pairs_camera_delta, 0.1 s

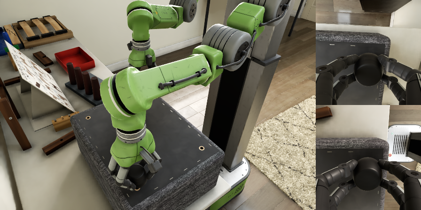R -55 -82 885, 0 77 64, 81 -38 46, 33, tips 20 -25 145, 18 24 145, -18 24 145, -18 -26 145. L -53 173 571, 0 77 64, -80 38 -45, 31, tips 19 23 145, 18 -24 146, -18 -25 146, -18 26 146. Base. Camera 744, 0 -77 -64

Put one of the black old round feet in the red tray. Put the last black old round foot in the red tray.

R: position x=-2 y=-1 z=+1 rotation rx=+0.0 ry=+0.0 rz=+0.0 grip=-15 thumb thumb_x=-2 thumb_y=+40 thumb_z=-22 index index_x=+1 index_y=-55 index_z=-40 middle middle_x=+1 middle_y=-54 middle_z=-40 ring ring_x=+1 ring_y=+57 ring_z=-42 | L: position x=-1 y=-4 z=+3 rotation rx=-0.1 ry=+0.0 rz=+0.1 grip=-15 thumb thumb_x=-2 thumb_y=-42 thumb_z=-26 index index_x=+0 index_y=+56 index_z=-43 middle middle_x=+0 middle_y=+58 middle_z=-44 ring ring_x=+0 ring_y=-57 ring_z=-43 | base forward=+0 left=+0 turn_left=+0.0
